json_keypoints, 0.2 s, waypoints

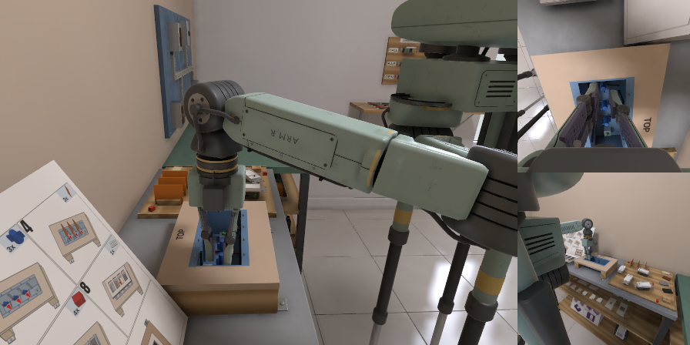R 648 82 76, 0 0 -100, 96 -26 0, 17. Base. Camera 700 553 405, -23 -90 -37, -97 23 2
{"arm": {"points": [647.3, 81.9, 195.6, 629.7, 86.8, 75.5, 665.4, 77.0, 75.6]}, "base": [0.0, 0.0, 0.000]}

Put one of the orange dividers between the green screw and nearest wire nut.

{"arm": {"points": [664.3, 23.0, 235.7, 650.0, 31.4, 115.6, 679.2, 13.9, 115.8]}, "base": [0.4, -0.8, 0.000]}
